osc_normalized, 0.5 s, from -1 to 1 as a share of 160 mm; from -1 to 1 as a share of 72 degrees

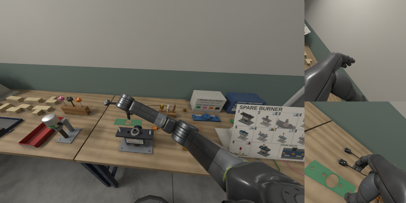R 589 -6 934, 6 3 -100, 96 -29 5, 64, tips 15 8 124, 24 86 126, 6 86 125, -10 40 66, -21 39 59. L 333 186 1447, 71 -70 -8, -70 -68 -19, 96, tips 15 12 123, 21 -106 124, 4 -106 125, -13 -107 122, -28 -104 102. Base. Head -15 38. Camera 84 -20 1429, 75 -21 -63, -26 -97 1

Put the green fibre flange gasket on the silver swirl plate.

[0.070, 0.001, -0.411, -0.011, 0.033, -0.022, -0.33, 0.000, 0.000, 0.000, 0.000, 0.000, 0.000, 0.000, 0.000, 0.000, 0.000, 0.000, 0.000, 0.000, 0.000, 0.000, 0.001, -0.002, 0.000, 0.000, 0.000, 0.000, -1.00, 0.000, 0.000, 0.000, 0.000, 0.000, 0.000, 0.000, 0.000, 0.000, 0.000, 0.000, 0.000, 0.000, 0.000, 0.000, 0.000, 0.000, 0.000, 0.000, 0.000]
